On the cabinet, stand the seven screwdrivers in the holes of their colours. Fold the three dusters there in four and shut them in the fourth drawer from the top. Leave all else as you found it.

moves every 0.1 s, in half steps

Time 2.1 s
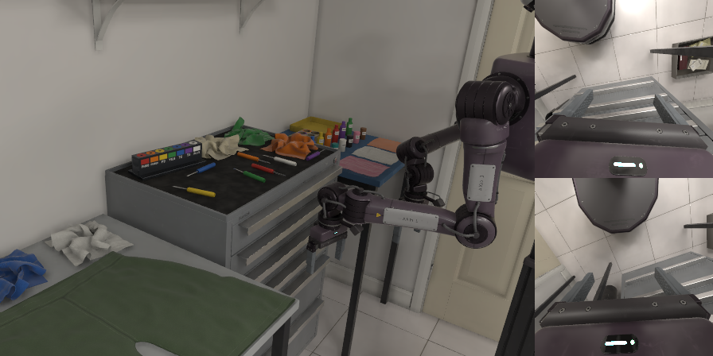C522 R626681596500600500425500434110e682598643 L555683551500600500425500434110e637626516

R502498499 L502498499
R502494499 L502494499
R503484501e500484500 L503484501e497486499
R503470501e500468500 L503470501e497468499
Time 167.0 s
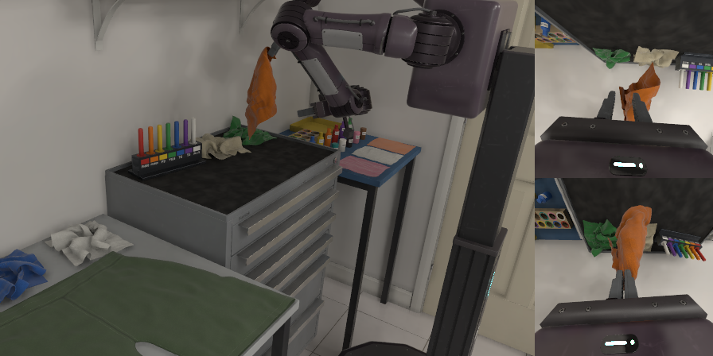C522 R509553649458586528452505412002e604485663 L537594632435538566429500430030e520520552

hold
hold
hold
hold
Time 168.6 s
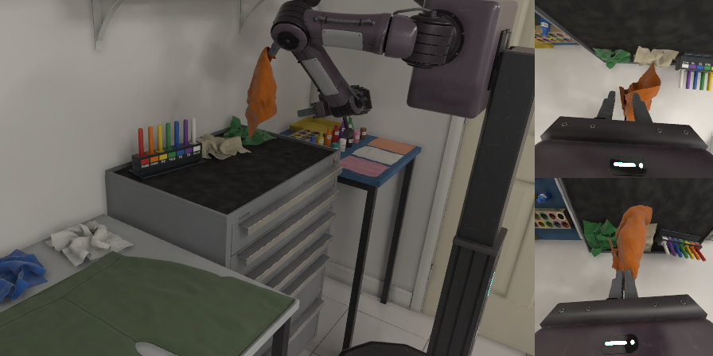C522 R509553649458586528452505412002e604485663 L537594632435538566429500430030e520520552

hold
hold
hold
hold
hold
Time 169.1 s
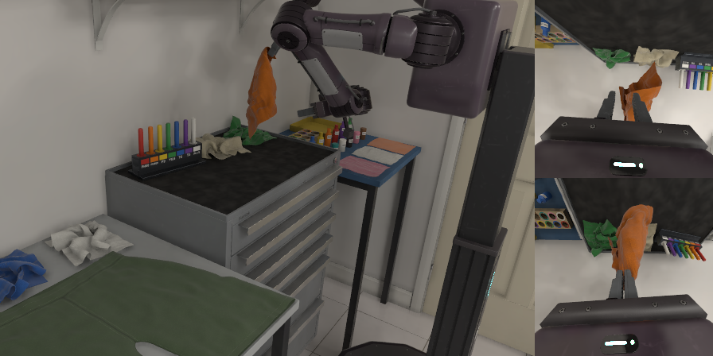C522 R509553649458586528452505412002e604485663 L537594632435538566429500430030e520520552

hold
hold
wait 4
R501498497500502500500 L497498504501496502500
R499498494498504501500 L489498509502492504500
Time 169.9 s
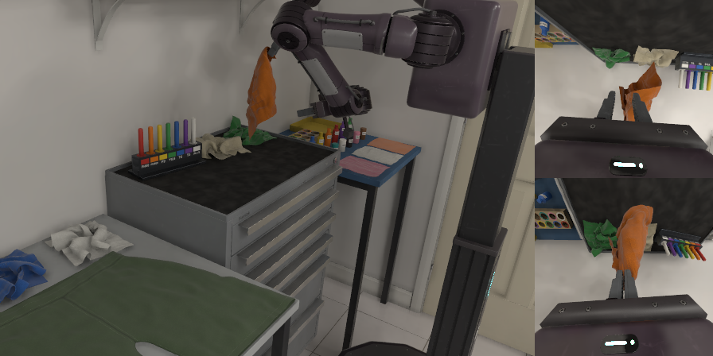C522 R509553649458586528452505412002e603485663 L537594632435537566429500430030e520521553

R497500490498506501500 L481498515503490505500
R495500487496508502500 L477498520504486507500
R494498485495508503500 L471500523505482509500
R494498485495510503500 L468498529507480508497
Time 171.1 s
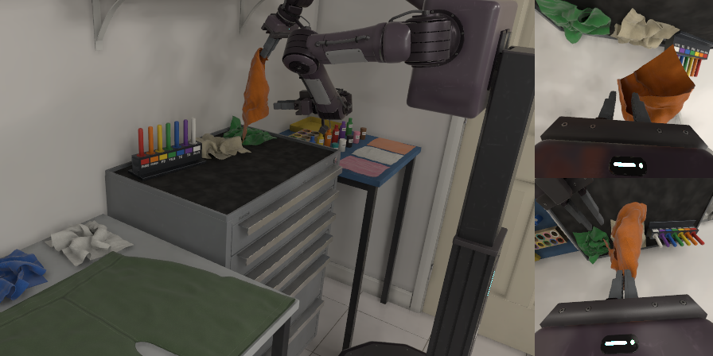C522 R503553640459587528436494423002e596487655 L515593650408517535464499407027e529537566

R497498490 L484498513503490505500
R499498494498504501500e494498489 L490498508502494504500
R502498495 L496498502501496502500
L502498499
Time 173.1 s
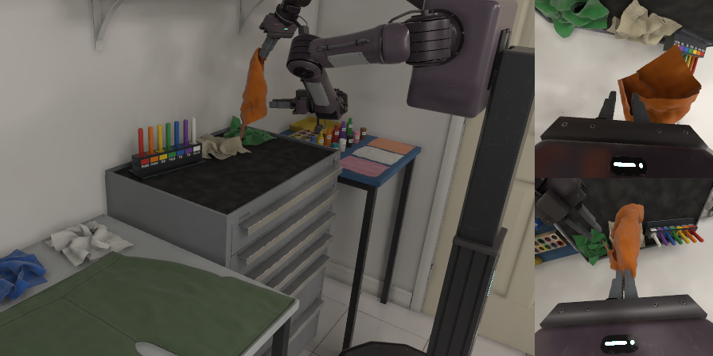C522 R502553638459587528434493426002e595487653 L512593652406514530470500405027e531540569

L499498503
L494500506
L489502509500498500500
L483502511501496502500
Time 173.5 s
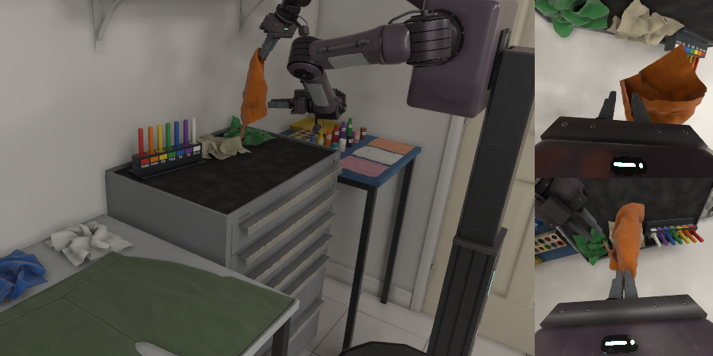C522 R502553638459587528434493426002e595487653 L510593653405514529471500404027e532541569

L480502513
L477502513500498500500
L475502512
L474504507
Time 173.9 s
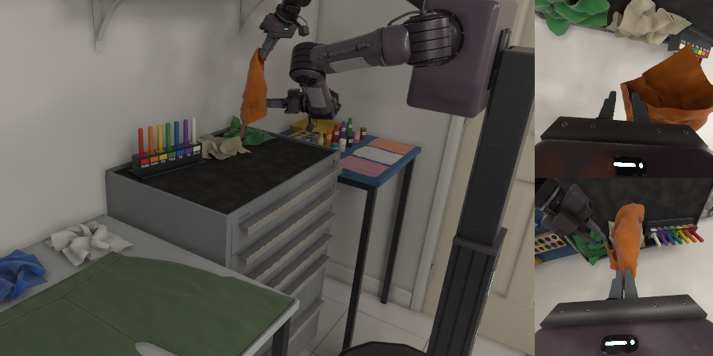C522 R502553638459587528434493426002e595487653 L505594657405513527473500404027e533545569

L478502505
L481500503
L488500502
L492500502
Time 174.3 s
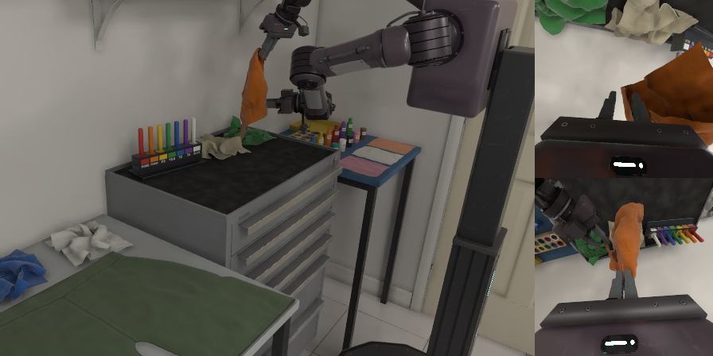C522 R502553638459587528434493426002e595486653 L500595658405513527472500404027e533546568

hold
hold
hold
hold
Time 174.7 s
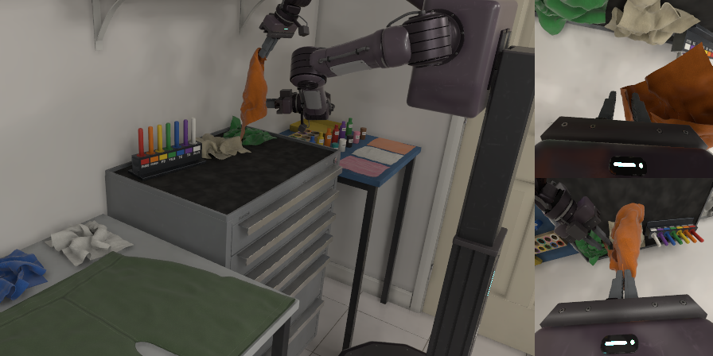C522 R502553638459587528434493426002e595486653 L499595658405514527472500404027e533547567

L502498499500498500473
hold
L504498498
hold
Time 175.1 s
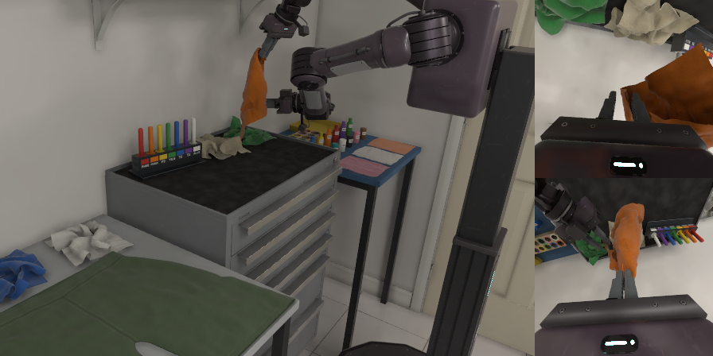C522 R502553638459587528434493426002e595486653 L499595658405514527473500404022e533547568

hold
hold
hold
hold
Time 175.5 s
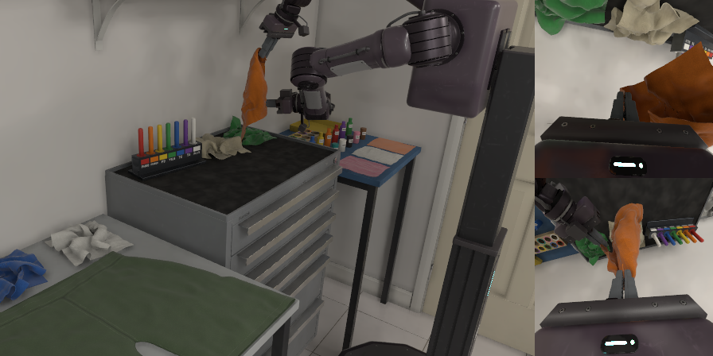C522 R502553638459587528434493426002e595486653 L499595658405514527473500404002e533547568

hold
hold
hold
hold
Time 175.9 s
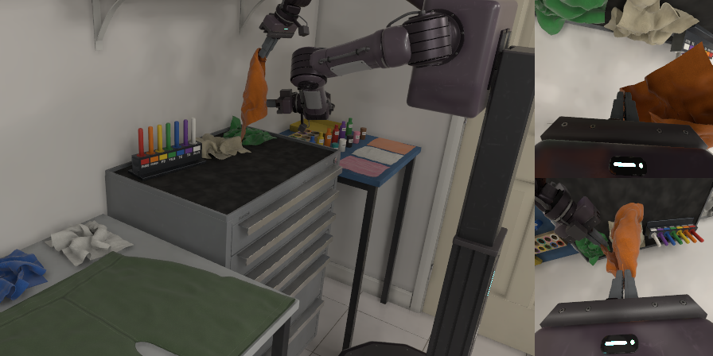C522 R502553638459587528434493426002e595486653 L499595658405514527473500404002e533547568

hold
hold
hold
hold
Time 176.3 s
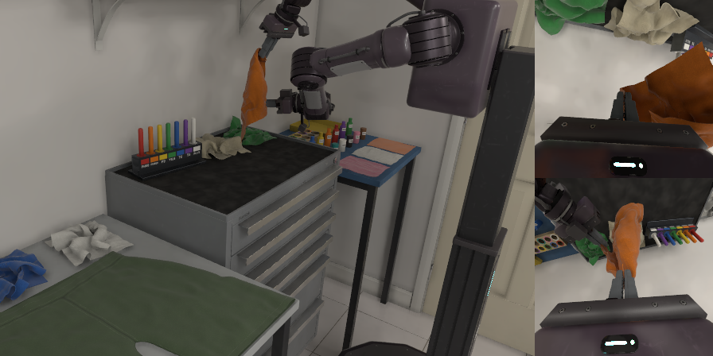C522 R502553638459587528434493426002e595486653 L499595658405514527473500404002e533547568

hold
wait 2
R501496502 L509494491501502497500
R500494504500498500500 L514492483500504496500
R498492505 L520490475498506492500
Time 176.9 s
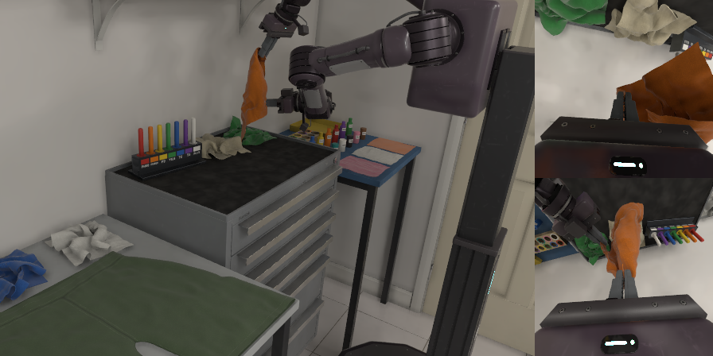C522 R502552639459587528434493425002e596486653 L501594657405515528472500404002e532546566

R497488506503498501500 L526488468497506490500
R496486509503498501500 L529484461497508490500
R496486509502496499500 L532486459496508489500
R495486512 L534486458495508487500
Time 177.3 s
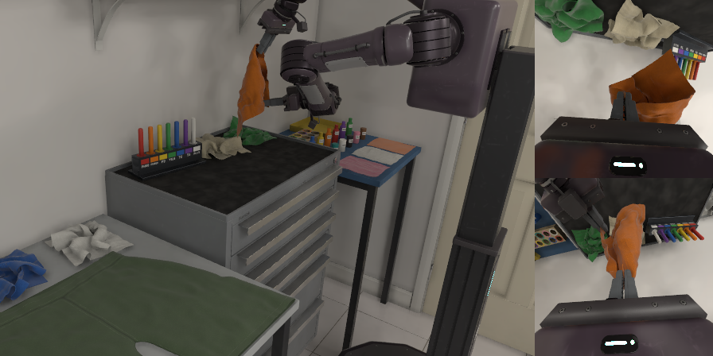C522 R500550641459587528436494424002e596486653 L507592649409524533466500406002e526541558

R496488514500498500500 L534484458495510487500
R497490515500498500500 L532482459493512488500
R497494515502496499500 L531480460493514488500
R501500518 L528480459492516486500
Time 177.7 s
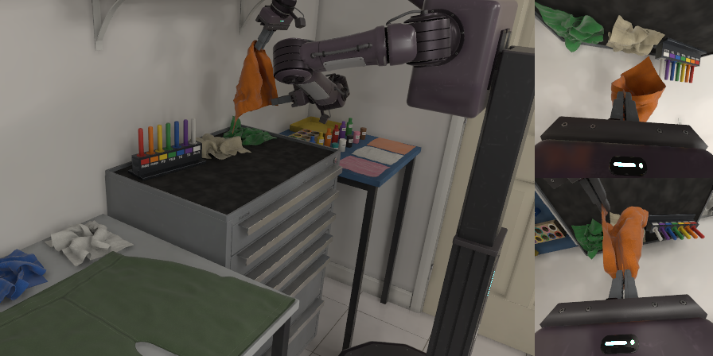C522 R499548645459587528438495422002e596485653 L514588640415536540457500410002e521540545

R503506519503498501500 L528476459491520484500
R504510520 L525474463491522484500
R504510520500498500500 L525474466490522485500
R506510519500498500500 L520476471489522488500
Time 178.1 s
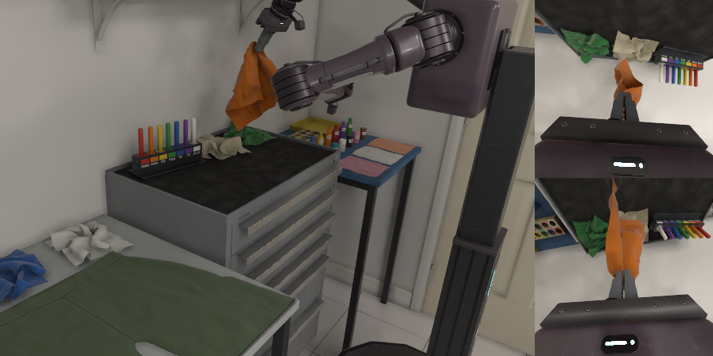C522 R499549648458586528439496421002e597487656 L518583632426547548445500416002e523554523

R510508518500498500500 L516480475489520492500
R512508518502498499500 L512482477488518495500
R518510520502498499500 L508482482486520499500
R521512518500498500500 L502484483481520503500
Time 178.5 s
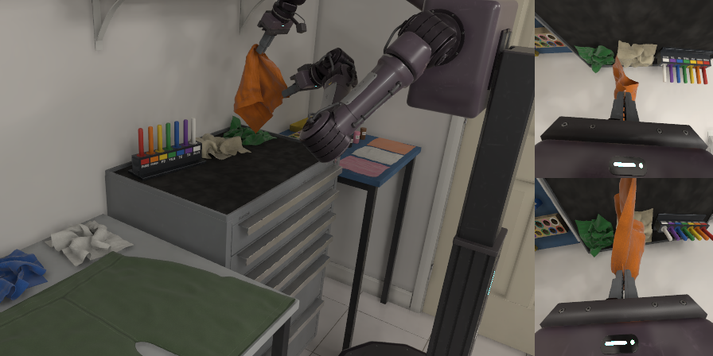C522 R501552653458587528440497420002e599488659 L521578626439558555430495428002e543577513

R523510517500498500500 L497488486479520507500
R523508517502498499500 L496490489478520510500
R524508514502498499500e514498513 L497488490480518509500
R525508512 L496488493480518509500
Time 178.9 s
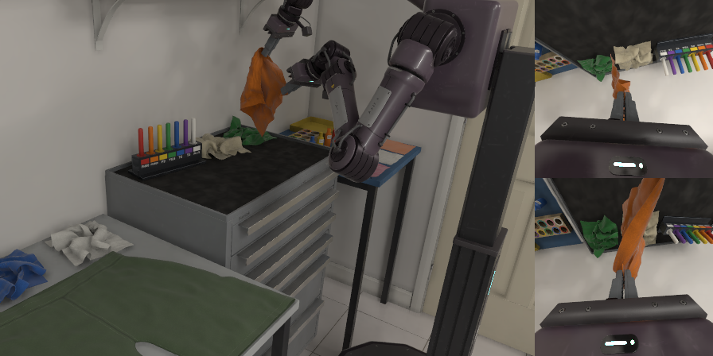C522 R504554656458587528441498419002e603488664 L520576624444562554422481440002e559589517

R525508512500498500500 L496490493478520510500
R525508512502496499500 L495490491478520510500
R525508512 L496488493478520510500
R525508512 L496488493479518512500
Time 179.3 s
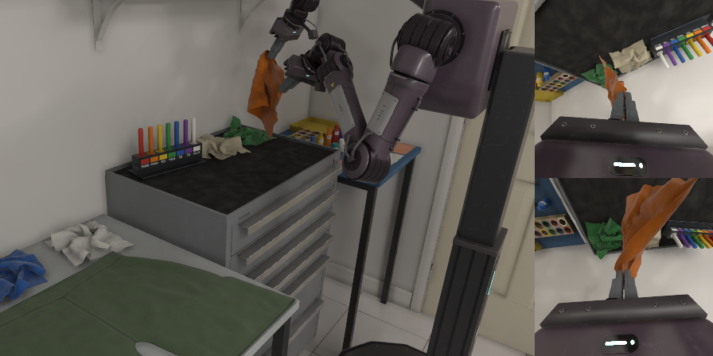C522 R509557659458586528443499418002e606488668 L518574622447567552416467457002e568593526

R525508512500498500500 L494488494479518512500
R525508509 L494490494480520509500
R527508508502498499500 L494490494479520507500
R529508507502498499500 L494490497477520508500
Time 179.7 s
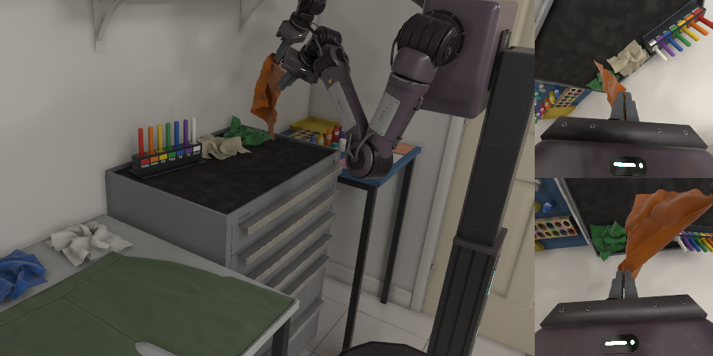C522 R515559661458586528444500417002e611489673 L516572621450572548414454479002e572594534

R529510502502498499500 L492488498477520508500
R530510500502496499500 L490488499479520507500
R530510497 L489490501479520507500
R531510494501498497500e514498508 L489490501479518507500
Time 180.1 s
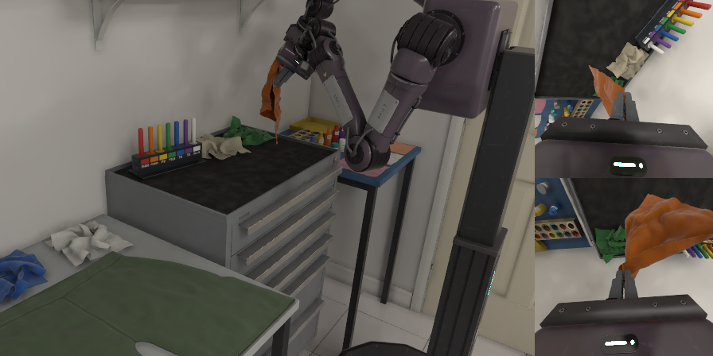C522 R520561662458586528446501416002e615489676 L514570621453577543414448499002e571592543

R533510493501498497500 L488490502478518505500
R533510493502496499500 L488490502476520506500
R534512495502496499500 L488490502477520508500
R531512494502498499500 L488490502481518506500
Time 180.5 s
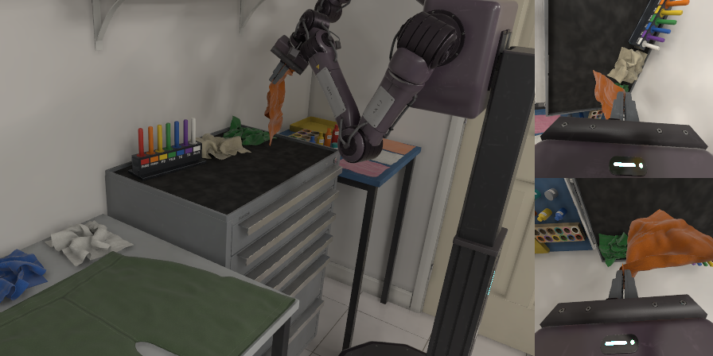C522 R528564661458587527449502414002e619489679 L511568622455582535420446524002e568589550

R528508493502498499500 L489490501482516505500
R522506495 L493492499486514503500
R516504496 L495494498490510503500
R511504496502498499500 L497496499492506502500
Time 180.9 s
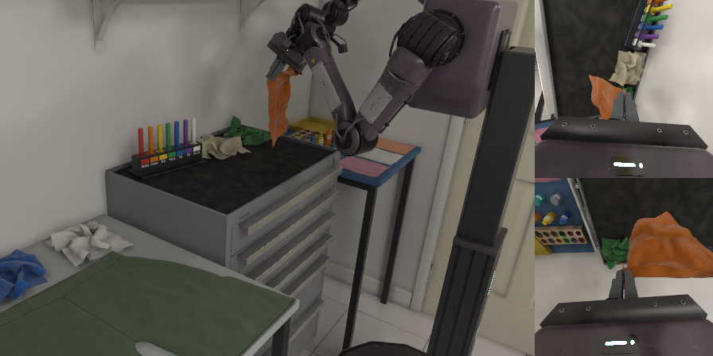C522 R533566660458587528449503414002e622490681 L508566622456584531424447538002e566586555

hold
R503498496500500500500 L501498497
hold
hold
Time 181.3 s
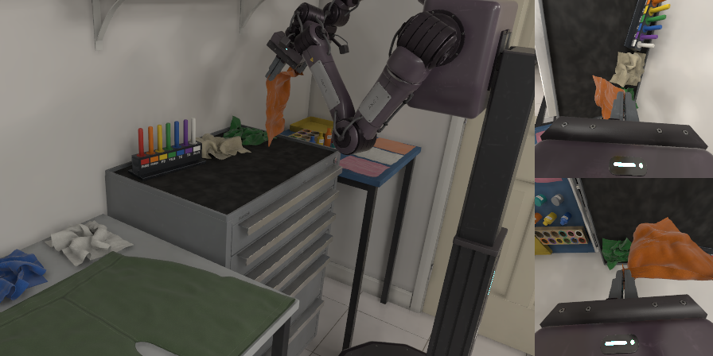C522 R533566660458587528450504413002e622490681 L508566623456585530425447540002e565586555

hold
hold
hold
R501498497
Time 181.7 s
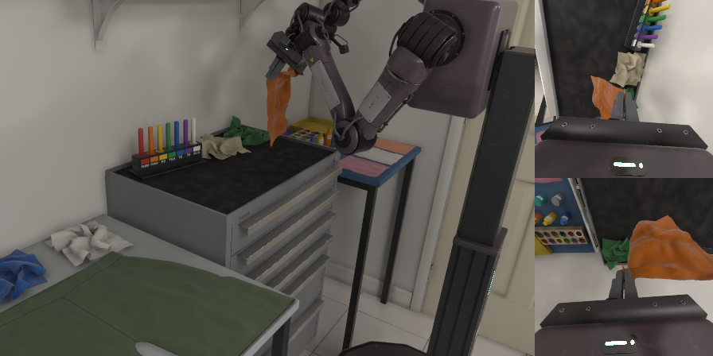C522 R533566660458587528450503413002e622490681 L508566622456585530425447540002e565586555

R500498496
hold
hold
hold
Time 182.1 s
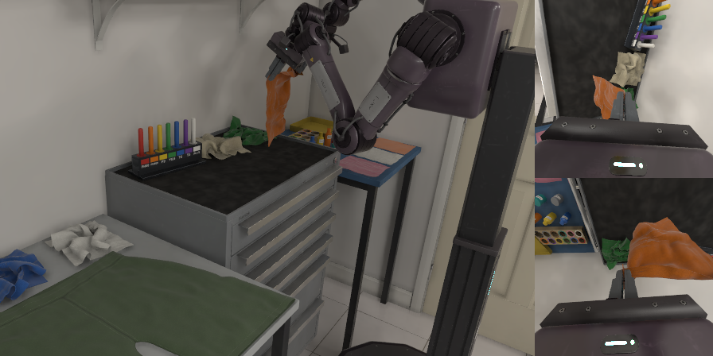C522 R533566660458587528450503413002e622490680 L508566622456585530425447540002e565586555

L503500496
hold
L501498497
hold
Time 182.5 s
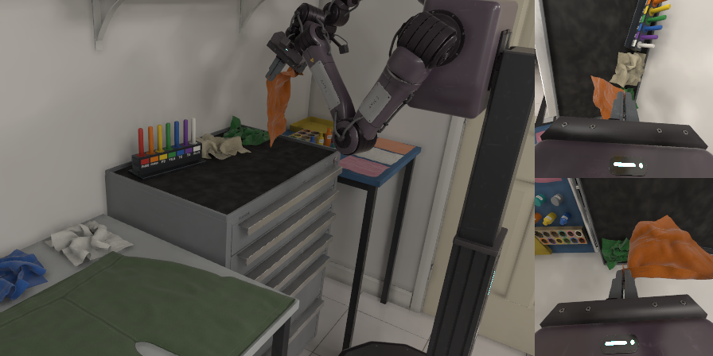C522 R533566660458587528450503413002e622490680 L508566622456585530425447540002e565586555

hold
hold
hold
hold
hold
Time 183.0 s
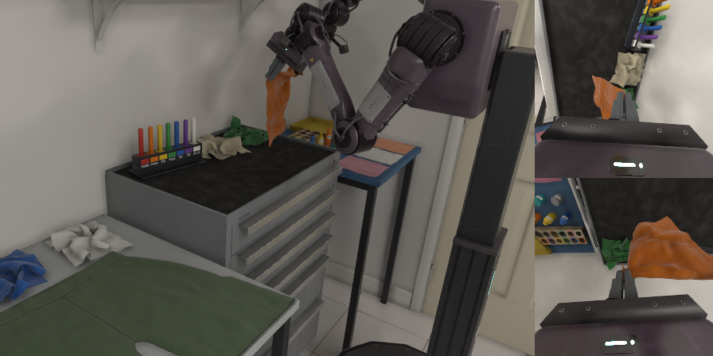C522 R533566660458587528450503413002e622490680 L508566622456585530425447540002e565586555

B500501500
B502507500
B505518500
B509531500
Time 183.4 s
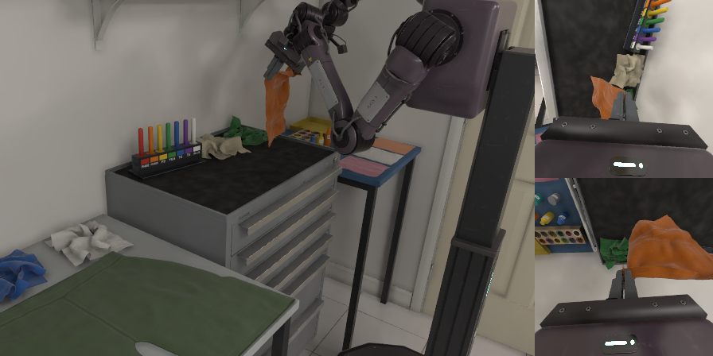C522 R531566658458586527450503413002e619490678 L506566620456585529425447540002e562586553

B511542500
B513549500
B515554501
B516555501
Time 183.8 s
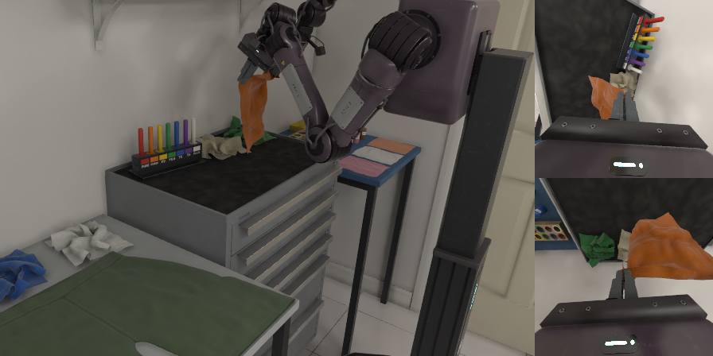C522 R510566640458587528450504413002e601490663 L485566603456585530425447539002e546586538

B515552500
B512545499
B510537500
B508527500
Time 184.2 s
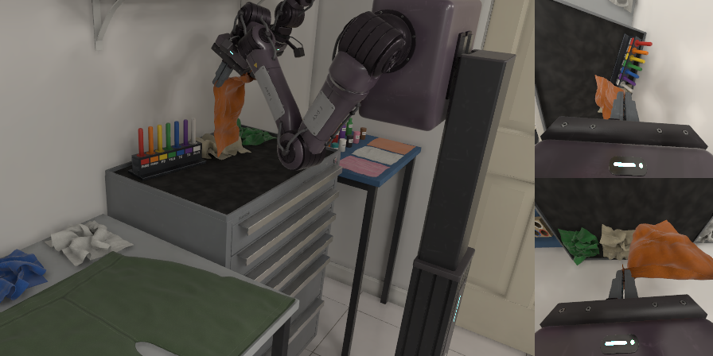C522 R495566627458587528450504413002e586490650 L470566590456585530425447539002e529586524

B504515500
R507500505
hold
hold
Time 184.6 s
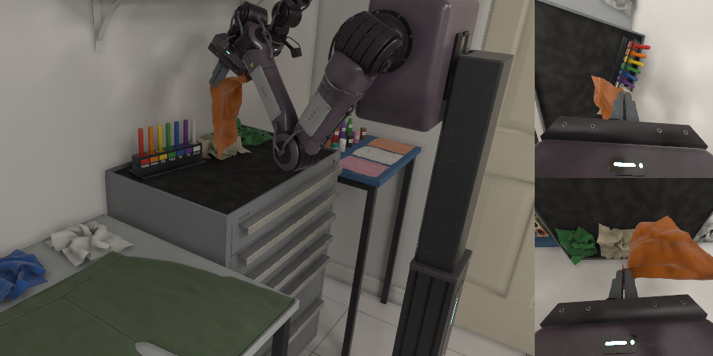C522 R494566626458587528450504413002e583490647 L469566589456585530425447540002e526586522

hold
hold
hold
hold
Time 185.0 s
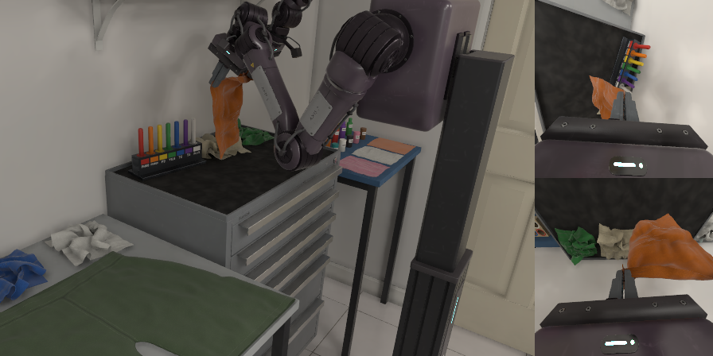C522 R494566627458587528450504413002e583490647 L469566589456585530425447540002e526586522

hold
hold
hold
hold
